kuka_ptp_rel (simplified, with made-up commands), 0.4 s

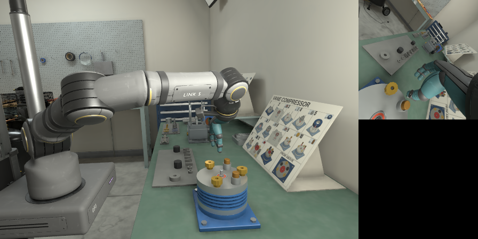R joints 48 65 80 73 -27 76 -75, 532 43 159, 2 2 -100, -2 100 2, 39, tips 12 14 105, 20 65 105, 6 65 105. Torso joints 486. Base. Camera 407 -560 368, 2 98 -20, 100 -3 -4

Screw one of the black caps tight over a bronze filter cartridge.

PTP_REL {A1 -2.37, A2 -2.56, A3 3.44, A4 12.38, A5 -0.03, A6 -6.12, A7 6.08}
GRIP(42.6)
SET_torso({t1 0.8})
